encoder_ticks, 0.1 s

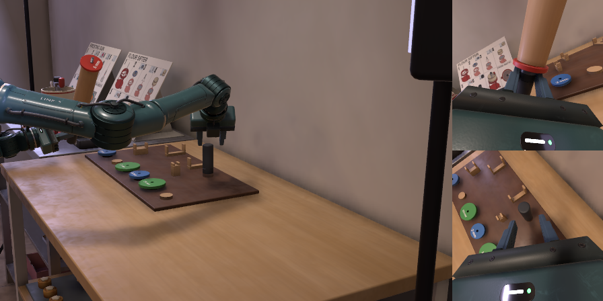R joints 59 64 -42 58 -81 68 -49, 592 -511 122, 58 36 -74, 53 -85 0, 46. L joints 25 -4 -18 75 -80 17 -133, 647 -14 101, 80 -57 19, -35 -70 -62, 30. Torso joints 390. Base. Camera -820 -1267 508, 86 44 -25, 45 -89 0
2714,2771,1566,2708,1129,2825,1492,46,2328,1997,1847,2896,1141,2239,533,30,390,0,0,2048

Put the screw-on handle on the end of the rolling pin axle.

2715,2761,1563,2703,1123,2819,1493,46,2328,1995,1849,2897,1144,2239,535,18,391,0,0,2048
